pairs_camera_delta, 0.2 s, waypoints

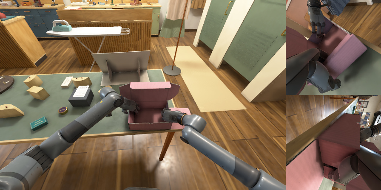R 154 111 722, 6 -22 97, -100 2 6, 0, tips 14 34 124, 24 47 123, 6 47 121, -14 43 56. L -82 114 728, -8 50 86, -100 -2 -8, 39, tips 17 -25 124, 27 -81 125, 6 -80 125, -15 -76 121. Base. Head 3 46. Camera 626, 0 -70 -71

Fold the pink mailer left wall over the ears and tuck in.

R: position x=+1 y=+3 z=+5 rotation rx=+1.0 ry=-0.1 rz=+0.0 thumb thumb_x=+7 thumb_y=+30 thumb_z=-13 index index_x=-1 index_y=-13 index_z=-7 middle middle_x=+0 middle_y=-10 middle_z=-5 ring ring_x=+0 ring_y=+0 ring_z=+0 | L: position x=+0 y=+1 z=+1 rotation rx=-0.1 ry=-0.1 rz=+0.0 grip=-4 thumb thumb_x=+0 thumb_y=-4 thumb_z=+0 index index_x=+0 index_y=+1 index_z=+0 middle middle_x=+0 middle_y=+0 middle_z=+0 ring ring_x=+0 ring_y=+0 ring_z=+0 | base forward=+0 left=+0 turn_left=+0.1
